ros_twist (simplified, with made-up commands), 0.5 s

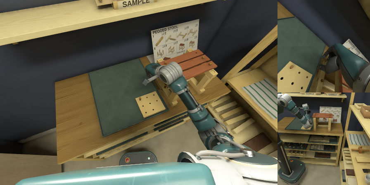R 529 -102 1061, 16 0 -99, 92 37 15, 12, tips 15 28 124, 15 66 125, 6 43 74, -10 40 66, -21 39 59. Base. Head -4 59. Camera 121 -8 1585, 51 -3 -86, -7 -100 0

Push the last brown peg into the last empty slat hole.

twist: {linear: {x: -0.083, y: 0.096, z: -0.160}, angular: {x: 0.04, y: 0.13, z: -0.11}}
gripper: {position: 0.012}
thumb: {thumb_x: 0.000, thumb_y: 0.000, thumb_z: 0.000}
index: {index_x: 0.000, index_y: 0.000, index_z: 0.000}
middle: {middle_x: 0.000, middle_y: 0.000, middle_z: 0.000}
ring: {ring_x: 0.000, ring_y: 0.000, ring_z: 0.000}
little: {little_x: 0.000, little_y: 0.000, little_z: 0.000}
cmd_vel: {linear: {x: 0.000, y: 0.000}, angular: {z: 0.000}}
head: {pan: 0.00, tilt: 0.00}
